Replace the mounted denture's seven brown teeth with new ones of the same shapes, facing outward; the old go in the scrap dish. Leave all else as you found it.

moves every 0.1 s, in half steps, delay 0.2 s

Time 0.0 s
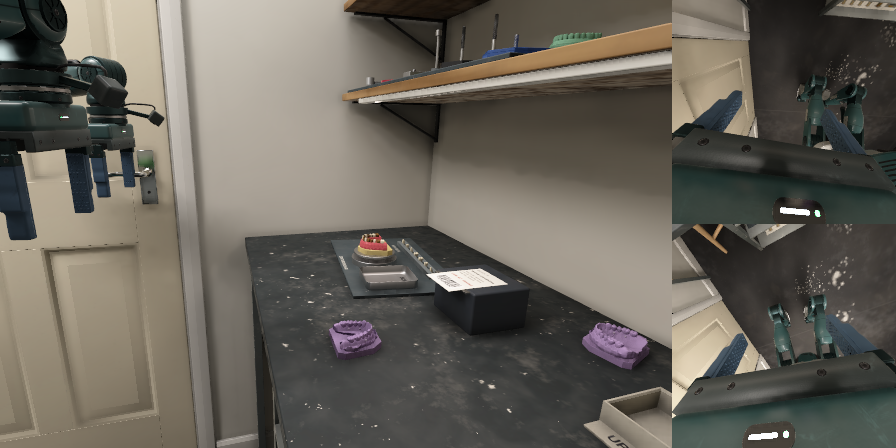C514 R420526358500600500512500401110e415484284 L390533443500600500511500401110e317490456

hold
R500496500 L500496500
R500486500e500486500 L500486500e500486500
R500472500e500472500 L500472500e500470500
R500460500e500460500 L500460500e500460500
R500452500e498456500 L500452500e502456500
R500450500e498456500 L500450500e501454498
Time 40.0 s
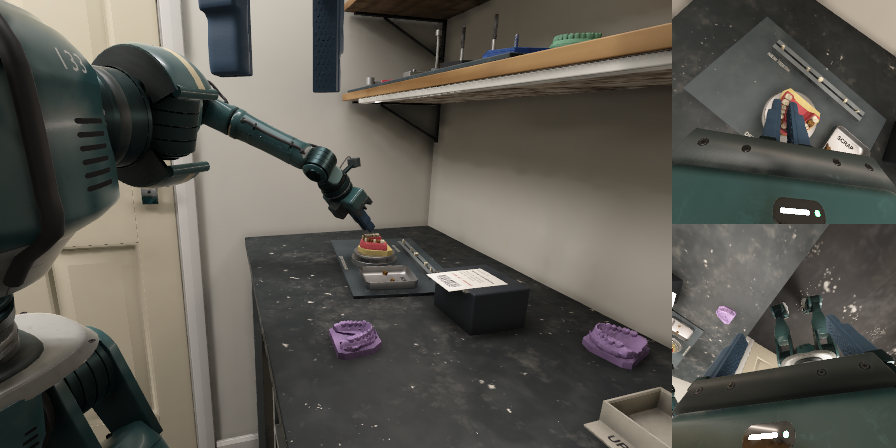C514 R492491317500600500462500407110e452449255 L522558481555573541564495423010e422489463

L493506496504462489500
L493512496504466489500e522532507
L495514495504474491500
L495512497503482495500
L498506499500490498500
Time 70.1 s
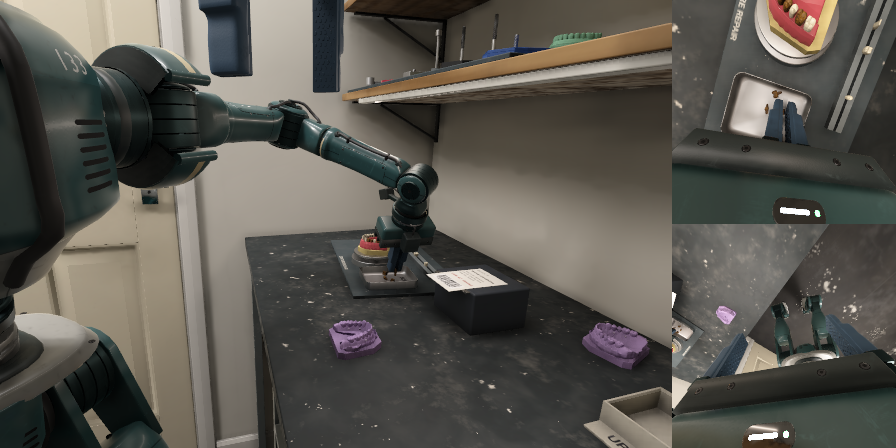C514 R492491317500600500462500407110e452449255 L533574449492592539597499523006e473499458

hold
L500500500500500500510
L500500500500500500504
hold
hold
L503498503
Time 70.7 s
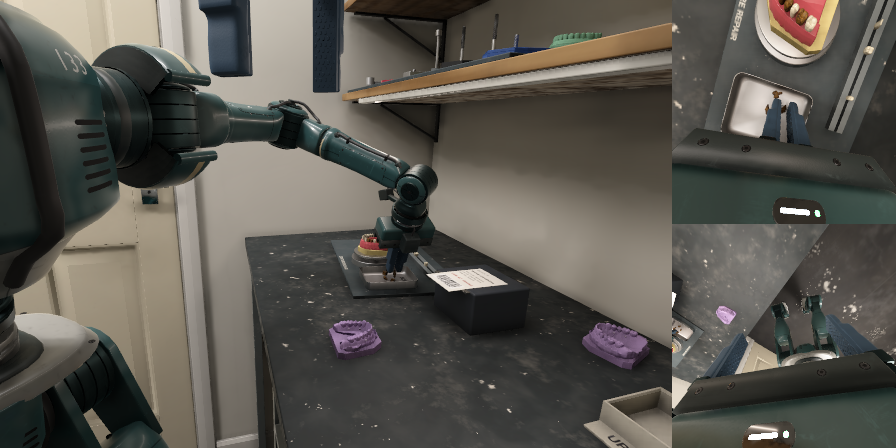C514 R492491317500600500462500407110e452449255 L533574449492592539597499523009e473499458

L504494509502502500500
L510490524506502499500
L519486545514502497500
L528486565520504497500
L534490582524504496500
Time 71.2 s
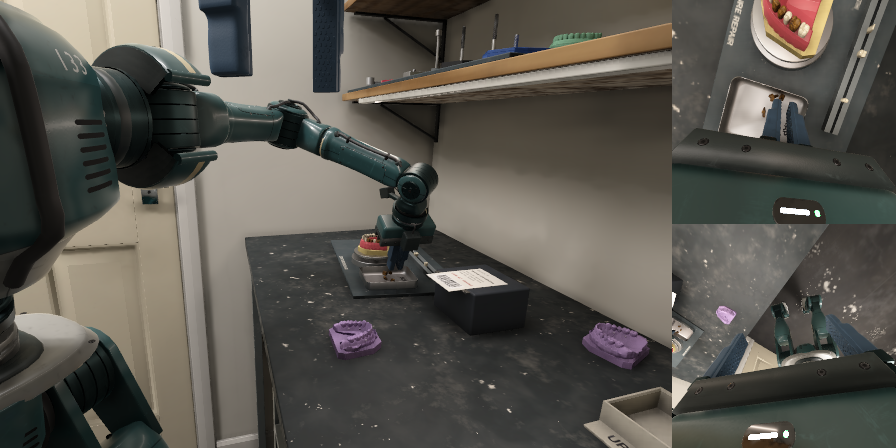C514 R492491317500600500462500407110e452449255 L535572453493590542597497522009e473499458

L536494592526504496500
L539496594527506494500
L538498592527506494500
L535500584525506494500
L528502567519504495500e522500491
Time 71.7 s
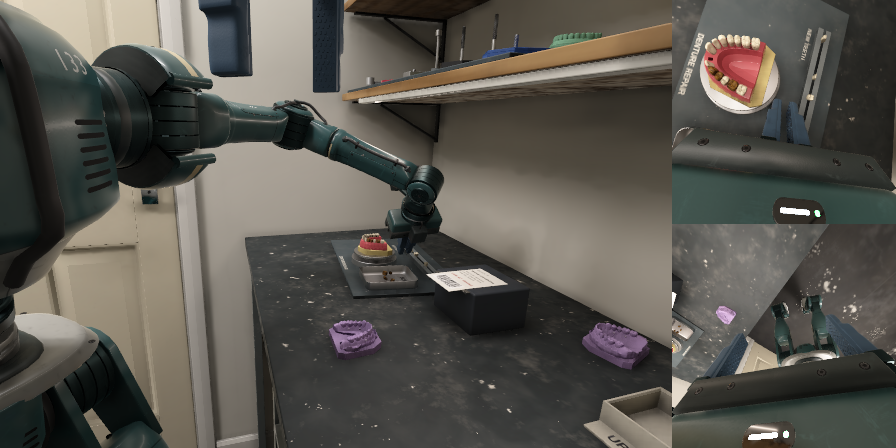C514 R492491317500600500462500407110e452449255 L544570476499579562598488517009e477499456

L519504547514502497500e520498491
L512502526509502496500e513498495
L507502511
hold
hold
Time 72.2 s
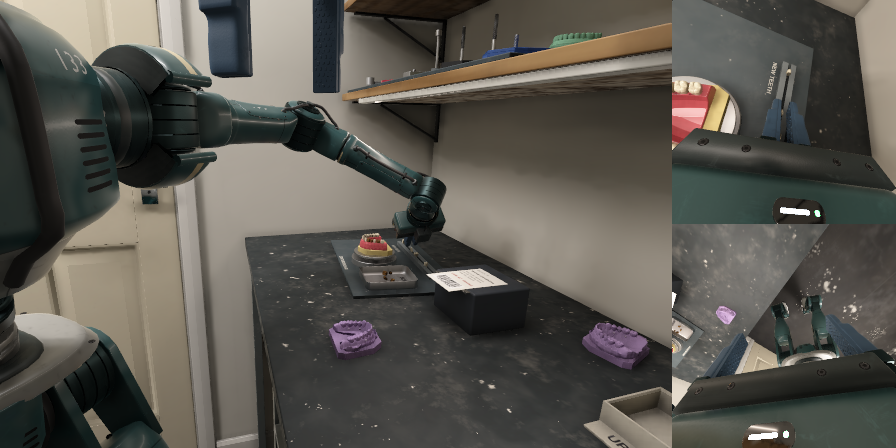C514 R492491317500600500462500407110e452449255 L550571489503569572598483512009e481499454

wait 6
L498502500
L498504500
L500506500
L502508500
L500510500
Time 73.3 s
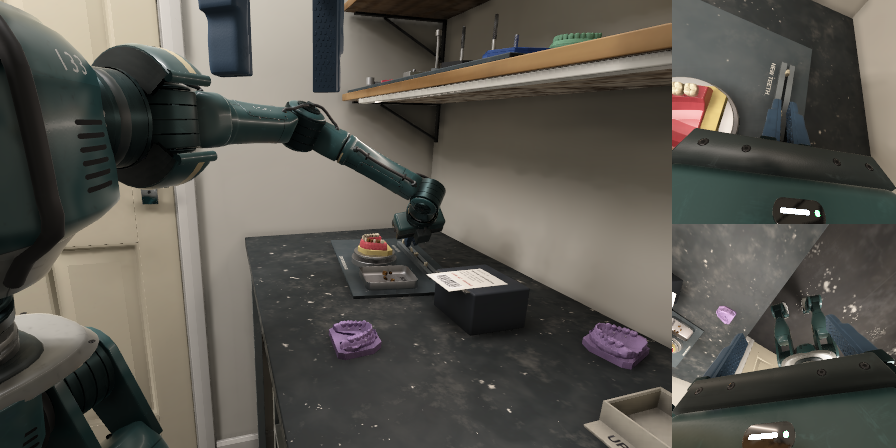C514 R492491317500600500462500407110e452449255 L550572490503569572598483512009e481499454

L500510500
L500508500
hold
L500502500
L500502500500500500497
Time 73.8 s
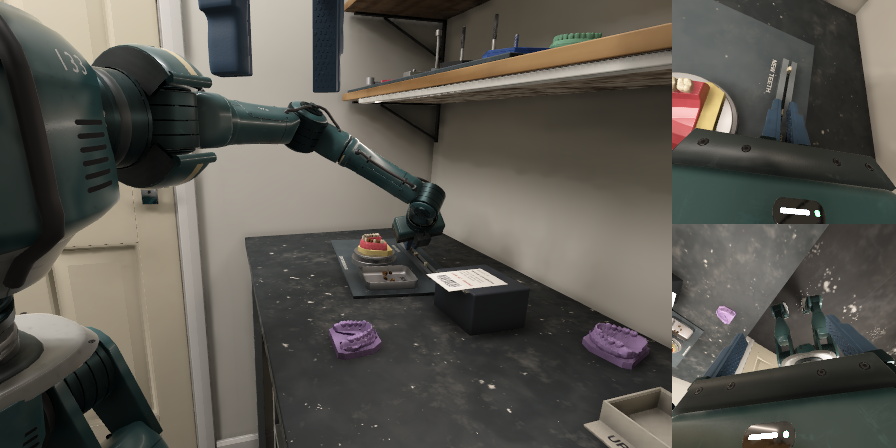C514 R492491317500600500462500407110e452449255 L550574490503569572598483512009e482500453

hold
hold
hold
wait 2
L502496500
L500490500
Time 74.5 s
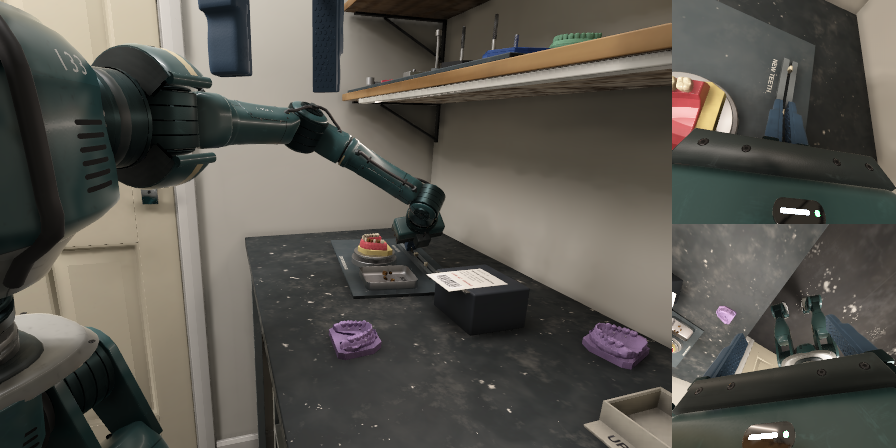C514 R492491317500600500462500407110e452449255 L550575490503569572598483513006e483500453

L500480500
L498474500
L496470499
L491466496500498502500
L475464490500496500500
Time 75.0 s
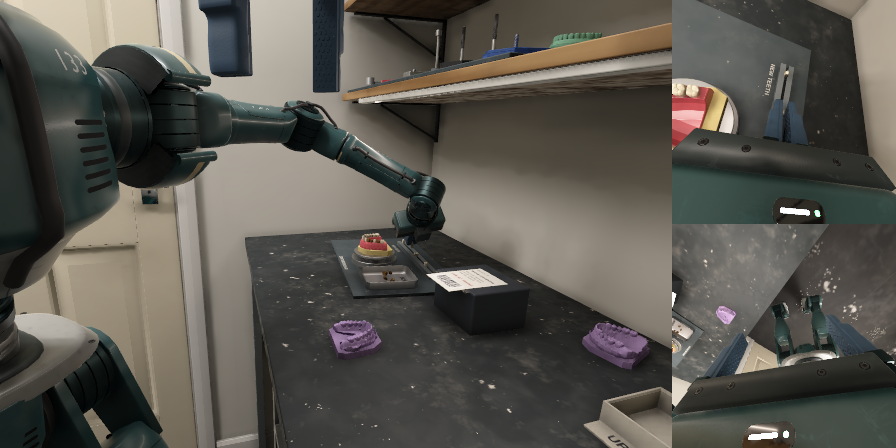C514 R492491317500600500462500407110e452449255 L550569490503569572598482512006e480499455

L457462482500492500500
L438464474500488500500
L429466468500486500500
L422470465500484502500
L419478464500484502500
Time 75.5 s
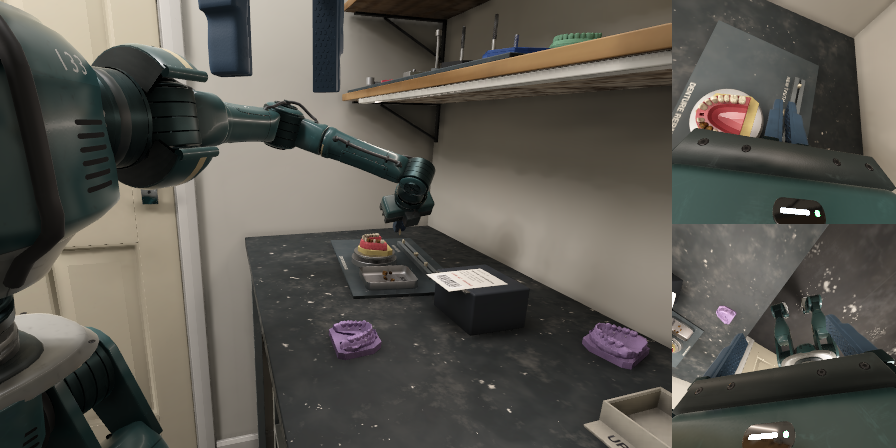C514 R492491317500600500462500407110e452449255 L537559484498569572596482520006e467499461

L427492468500486502500
L436504474500488500500e465514506
L457514482500490500500e479508505
L475520490e490500502
L488520495e498500500
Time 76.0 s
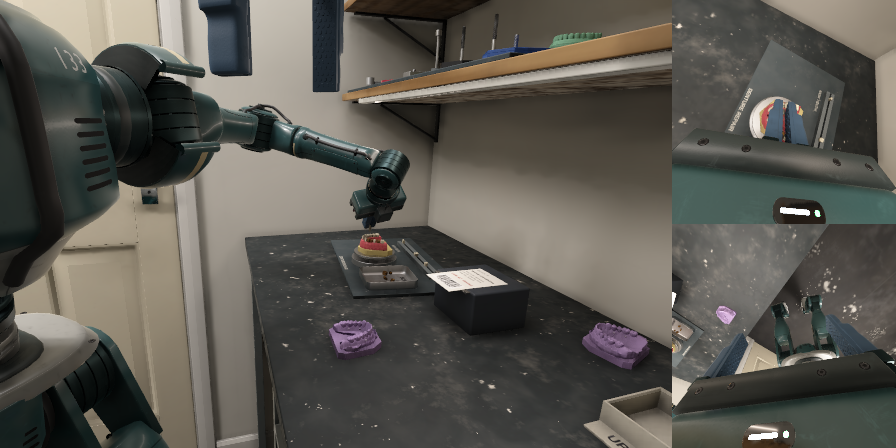C514 R492491318500600500462500407110e452449255 L519557477490569572593481531006e456501464

L498512499500498500500
L502506500
hold
hold
hold
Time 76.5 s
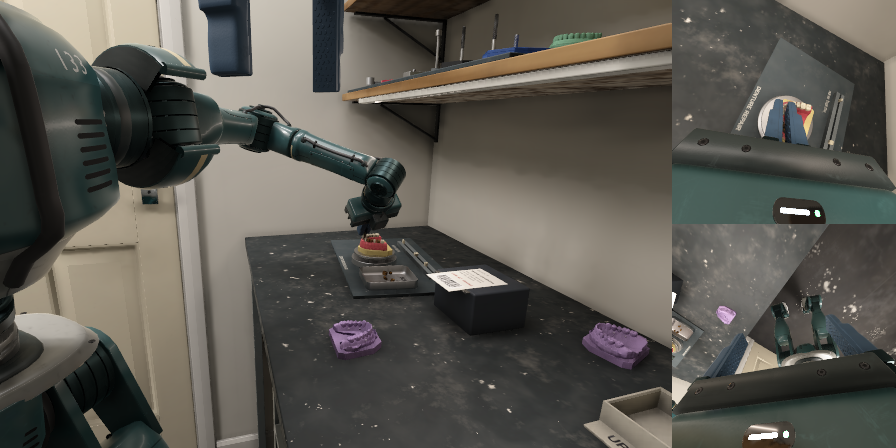C514 R492491317500600500462500407110e452449255 L518560476489569571593482532006e457501464

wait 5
L500502500
L500504500
L500506500
L500506502
L500506502
L500508500
L500508500
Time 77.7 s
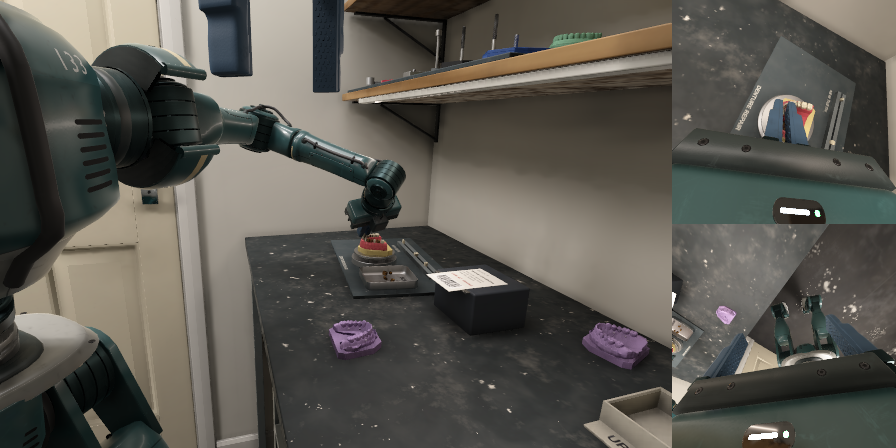C514 R492491317500600500462500407110e452449255 L518561476489569571593482532006e457501464

L500508500
L500506500
L500504500
hold
hold
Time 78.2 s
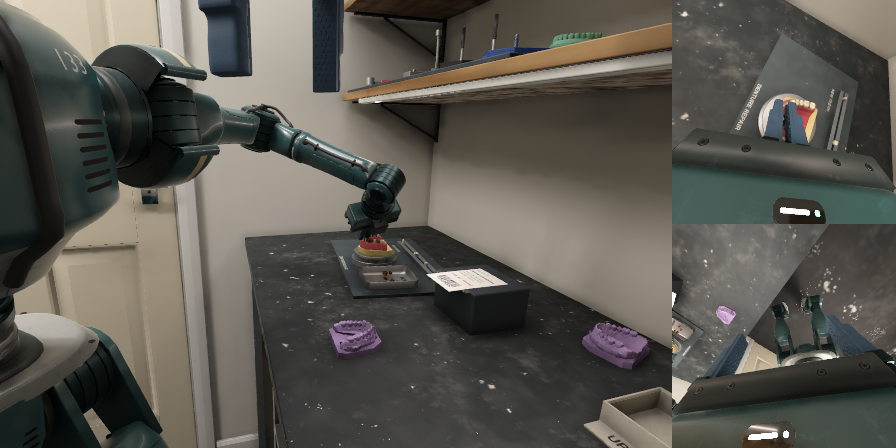C514 R492491317500600500462500407110e452449255 L518563476489569571593482532006e458501464

L500502500500500500510
L500502500500500500505
hold
hold
L500496500
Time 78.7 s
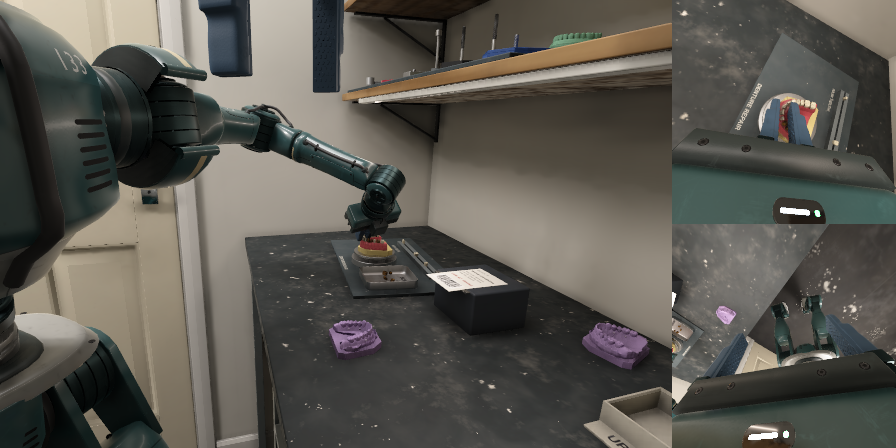C514 R492491317500600500462500407110e452449255 L518563476489569571593482532011e458501464

L500494500
L500490500
L500486500498496500500
L500486500494488501500
L501490498492478502500
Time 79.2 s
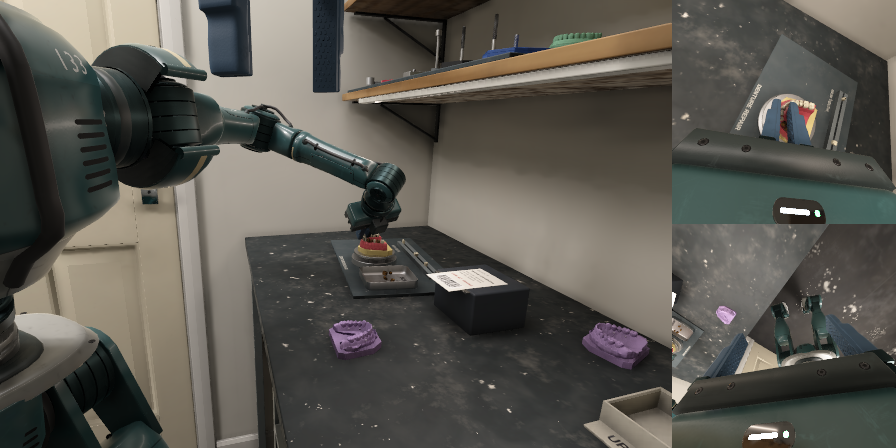C514 R492491317500600500462500407110e452449255 L518562476488569571593482533011e457501464

L502494493490466502500
L502496491486458503500
L504498491484454502500
L504500493484450500500
L504502493483452498500
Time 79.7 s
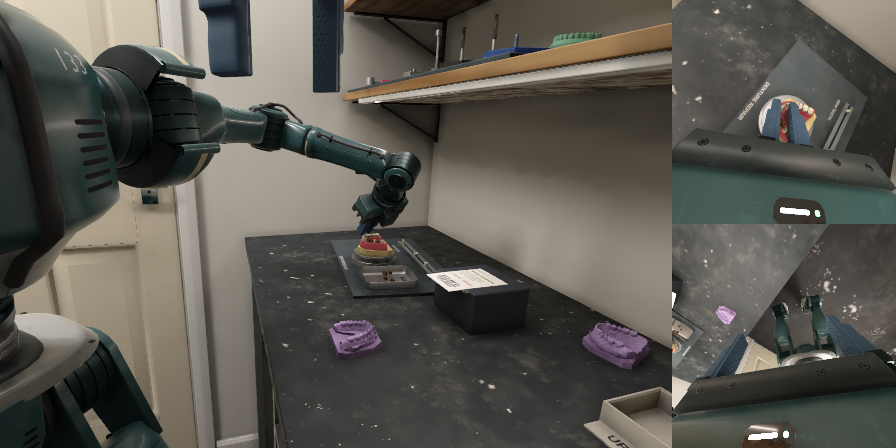C514 R492491317500600500462500407110e452449255 L518560475468575558580489559011e466500461

L504502493485456497500
L502502493489464496500
L501504496493476498500
L501504498496486499500
hold
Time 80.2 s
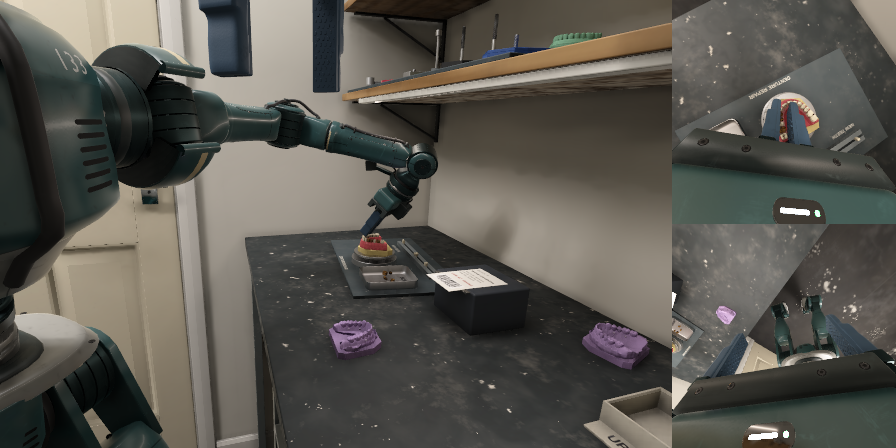C514 R492491317500600500462500407110e452449255 L519560473451582530550498586011e472498459

hold
hold
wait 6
L500502500
L500504500
L500508500
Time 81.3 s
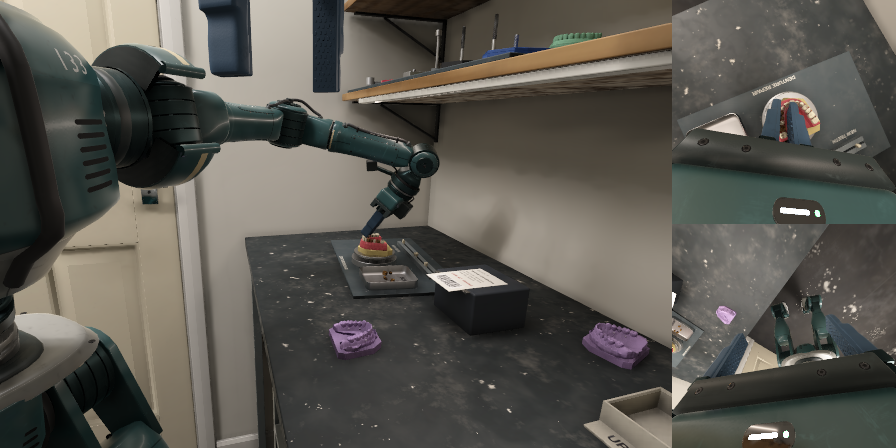C514 R492491317500600500462500407110e452449255 L519561473450582527547499588011e473498458

L500510500
L500510500
L500510500
L500508500
L500506500
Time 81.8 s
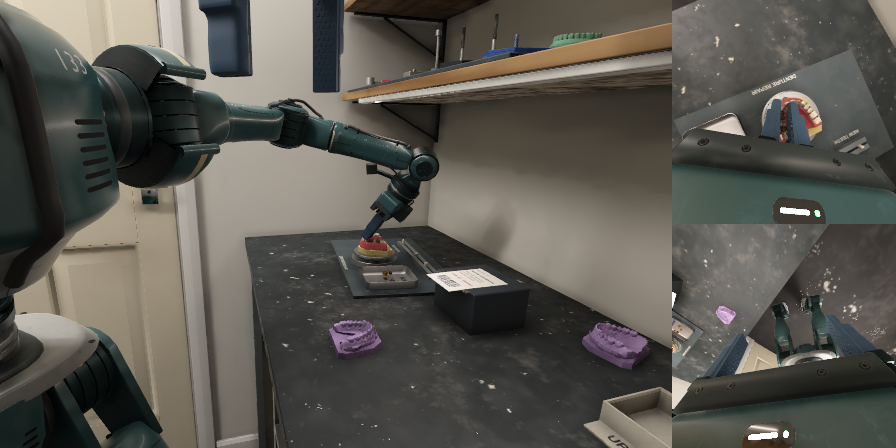C514 R492491317500600500462500407110e452449255 L519563473450582527547499588011e474498458

hold
hold
L500500500500500498497
hold
hold
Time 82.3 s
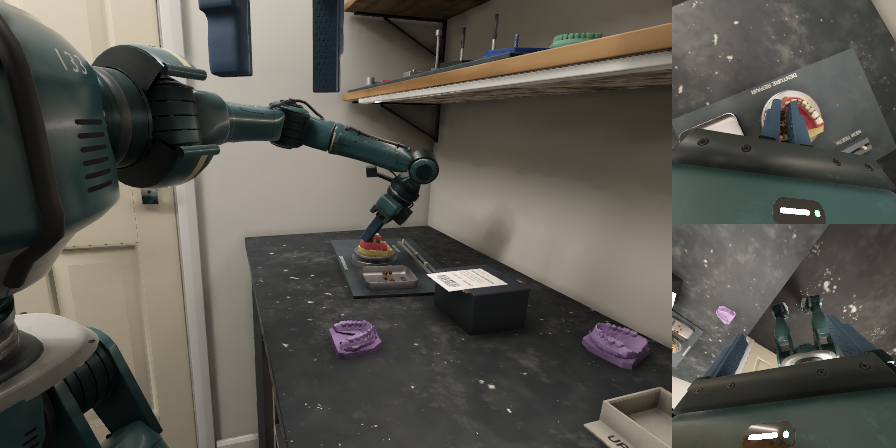C514 R492491317500600500462500407110e452449255 L519564473450582527547499588011e474498458

hold
L500500500500500500497
hold
hold
hold
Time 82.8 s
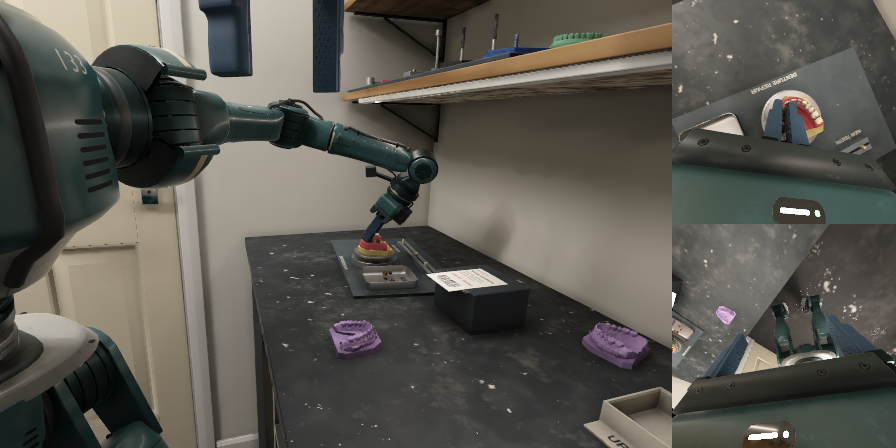C514 R492491317500600500462500407110e452449255 L519564473451583527547499588007e473498458

L500496500
L500490500
L500482498
L500478498
L505480488500504500500
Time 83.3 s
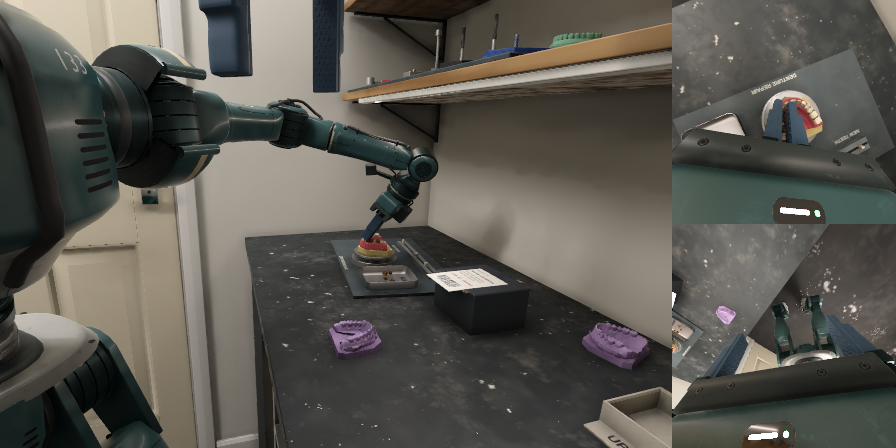C514 R492491317500600500462500407110e452449255 L519562473451583527547499588007e473498459

L513486476498512499500
L522496456494522493500
L530510437493530489500
L538526425491536488500
L543536420489538488500
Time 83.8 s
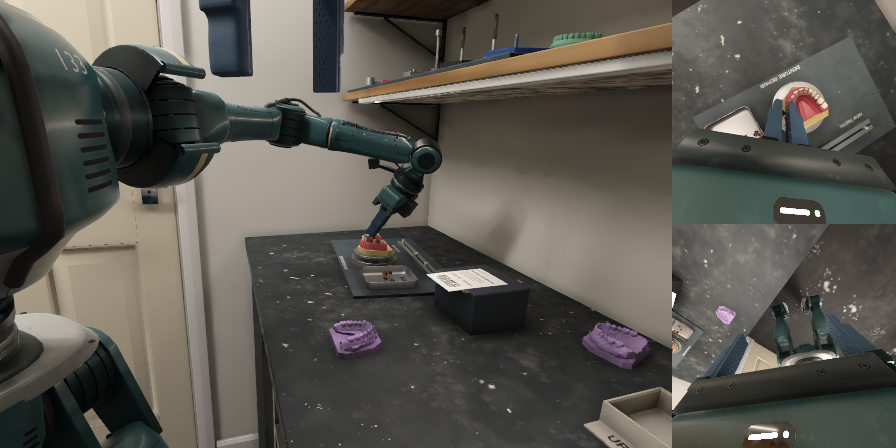C514 R492491317500600500462500407110e452449255 L523560464459586531560499580007e473498459

L540540425489536490500
L534540434490532492500
L522538456492522494500
L512534474495512495500
L506526490
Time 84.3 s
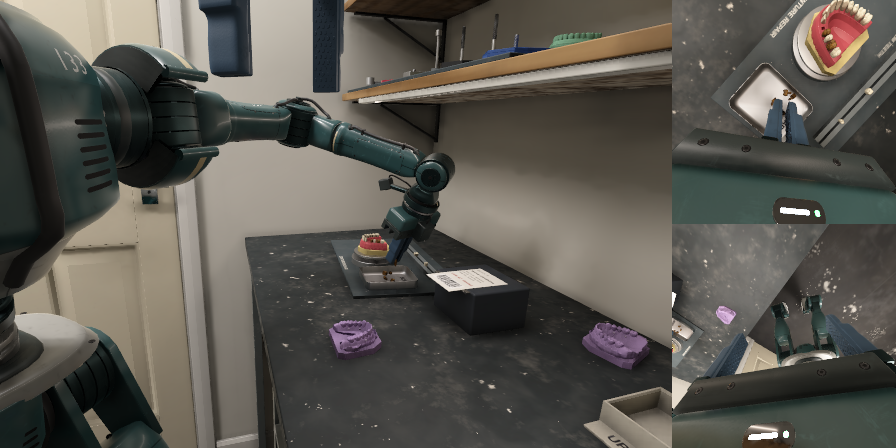C514 R492491317500600500462500407110e452449255 L532570445477591534581499558007e479498455

L501518498
hold
L500502500
hold
hold
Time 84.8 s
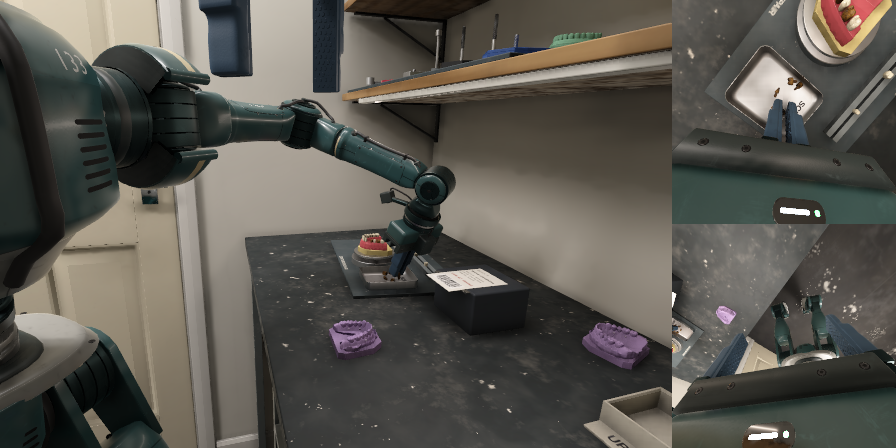C514 R492491317500600500462500407110e452449255 L533574444478592533582499557007e480498455

L500500500500500500504
hold
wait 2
L502498508500502500500
L505492521502504501500
L510486543503508503500
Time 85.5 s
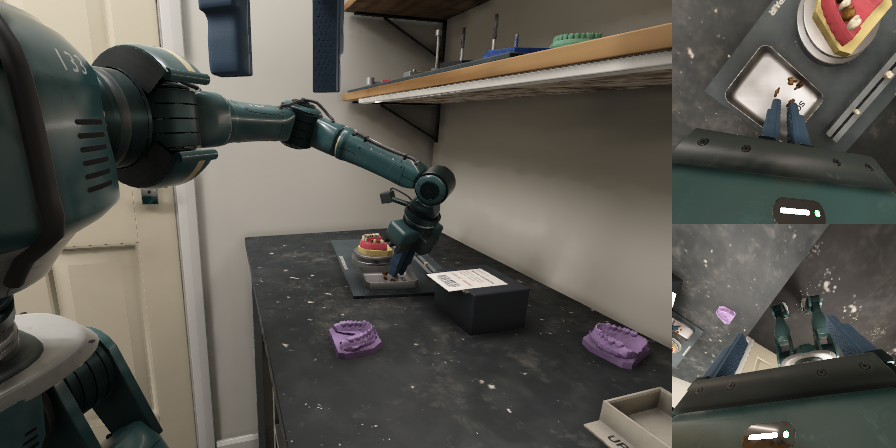C514 R492491317500600500462500407110e452449255 L533574444478592533582499557011e480498455

L515480564505514503500
L518476586507518502500
L521474604507522504500
L523478616509526504500
L527484621509526504500
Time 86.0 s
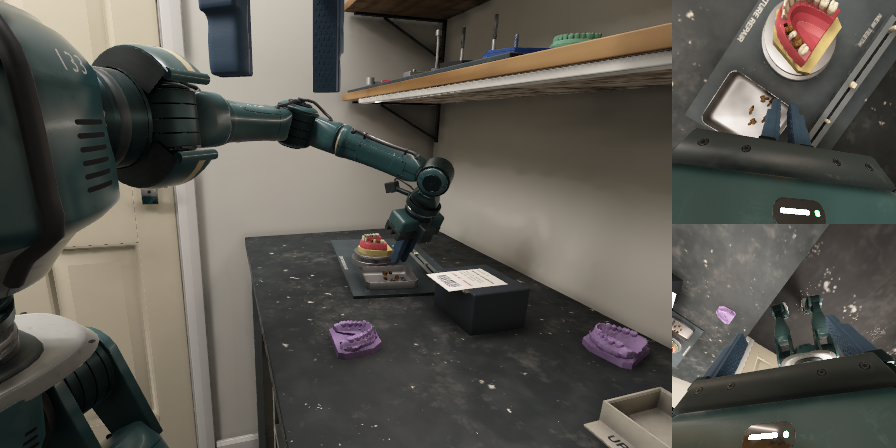C514 R492491317500600500462500407110e452449255 L537569460480590539588499547011e478498456

L525494622511526504500
L526506619511526504500
L526516609511524502500
L523520595510522500500
L518520574508518500500
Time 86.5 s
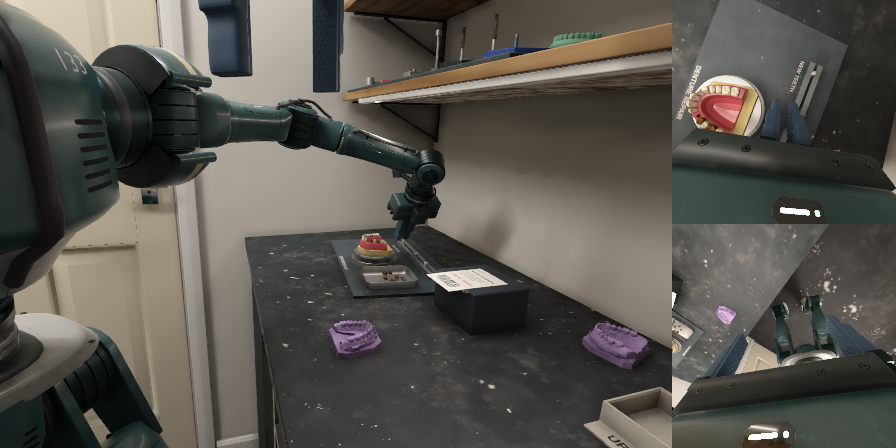C514 R492491317500600500462500407110e452449255 L545568493487585551597500525011e481499454

L512516551506512499500
L509510529504508499500e516502490
L505504511
hold
hold
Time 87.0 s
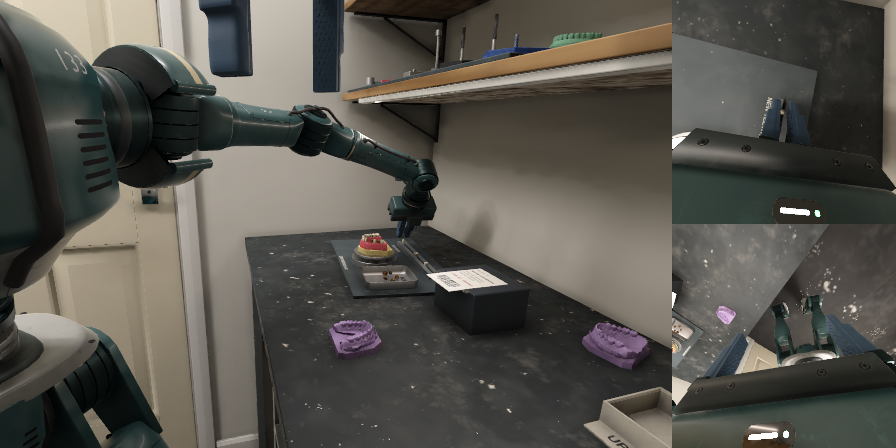C514 R492491317500600500462500407110e452449255 L548572508494582556599499513011e486501451

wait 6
L500502500
L500506500
L502508500
L502510500
L500510500
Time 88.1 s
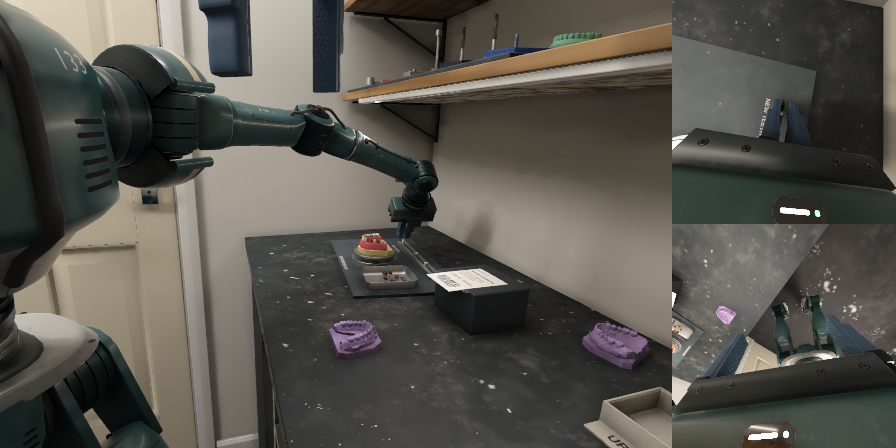C514 R492491317500600500462500407110e452449255 L548573508494582556599499513011e486501450

L500510500
L500508500
hold
L500502500
L500502500500500500497
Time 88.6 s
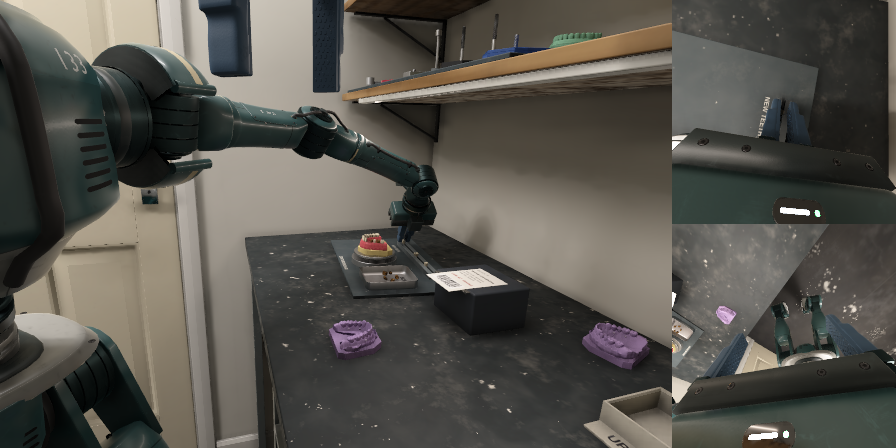C514 R492491317500600500462500407110e452449255 L548575507494582556599499513011e487502450

hold
hold
hold
L500500500500500500497
hold
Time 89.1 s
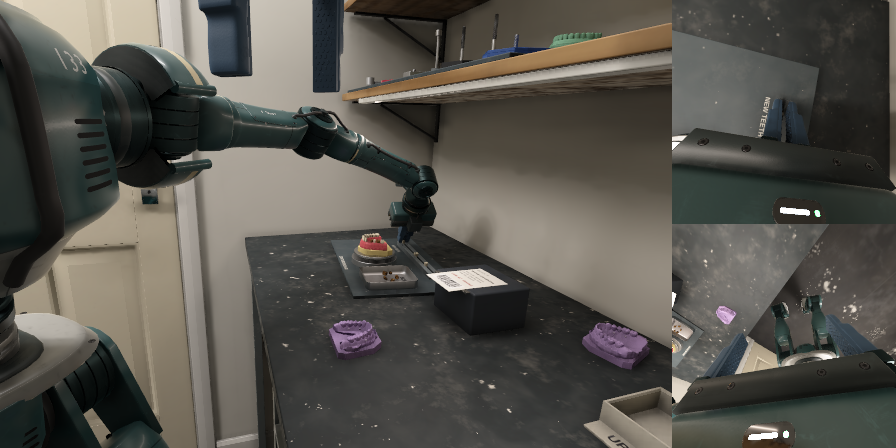C514 R492491317500600500462500407110e452449255 L548576508494582556599499513008e487502450

hold
L500494500
L500488500
L498480500
L495474497500496500500
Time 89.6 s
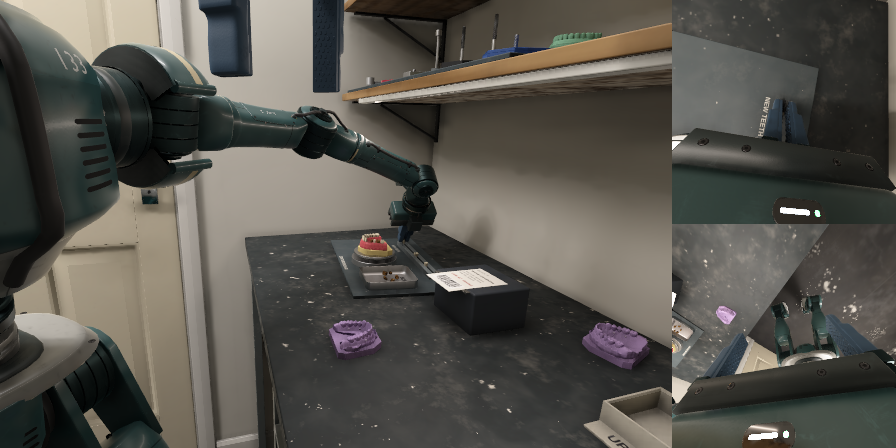C514 R492491317500600500462500407110e452449255 L548574507494582556599499513007e487502450

L486468485500488500500
L477464471500478500500
L463460455500464500500
L454458443500456500500
L447460434500448500500
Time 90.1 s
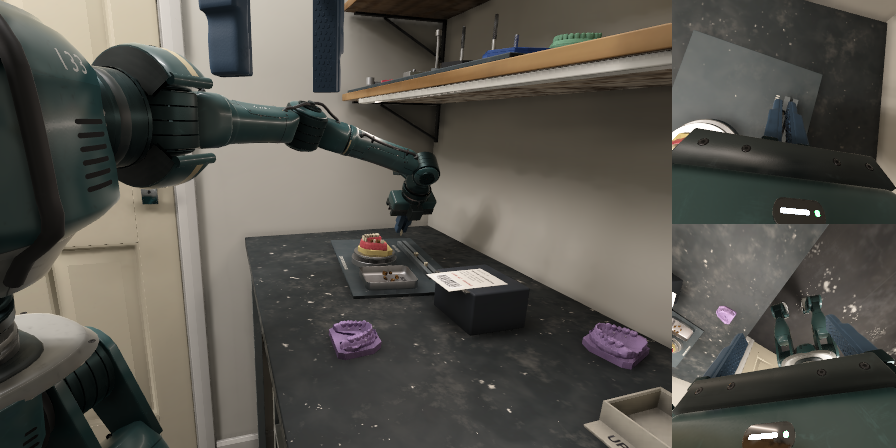C514 R492491317500600500462500407110e452449255 L543565502485582555596499529007e481499454

L442464430499444502500
L441472426499442502500
L442480428500444502500
L447494432500448502500
L453508441500454500500
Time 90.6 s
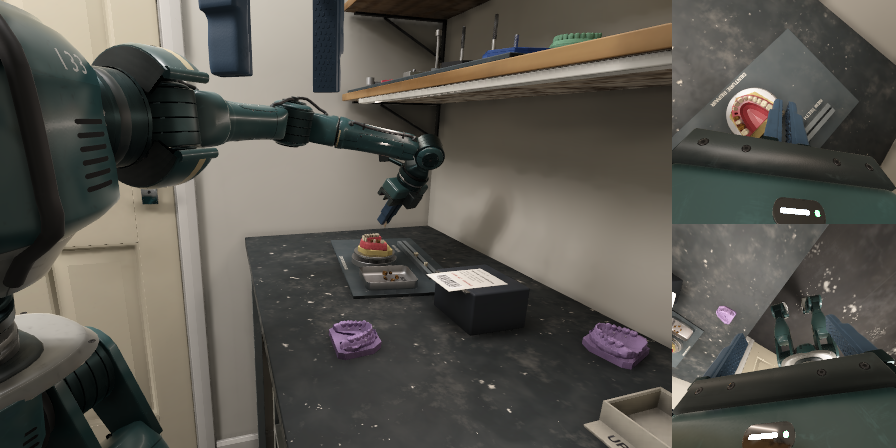C514 R492491317500600500462500407110e452449255 L528556483461582541570498571007e475498457

L465520455498464500500
L474524469499474502500
L486520485
L497514495500496500500
L500508498
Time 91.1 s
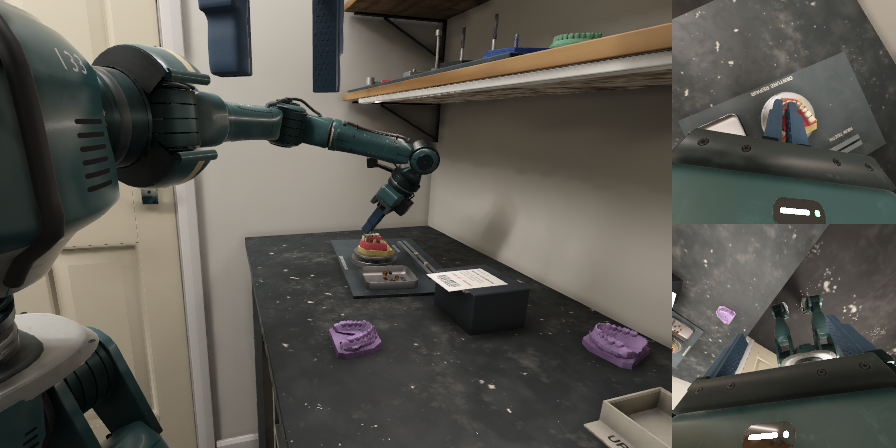C514 R492491317500600500462500407110e452449255 L519560473450582528547499588007e473498459

hold
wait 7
L500502500
L500504500
L500506500
L502506500
